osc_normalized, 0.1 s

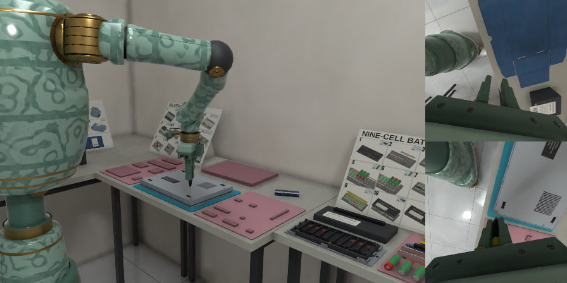R 391 -313 117, 0 1 -100, 99 17 0, 12. L 264 386 199, 1 0 -100, 76 64 1, 22. Base. Camera -633 -884 506, 88 42 -22, 43 -90 1

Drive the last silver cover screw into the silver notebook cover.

[-0.001, -0.001, 0.004, 0.000, 0.001, 0.163, 0.99, 0.000, 0.000, 0.000, 0.000, 0.000, 0.000, 0.60, 0.000, 0.000, 0.000]
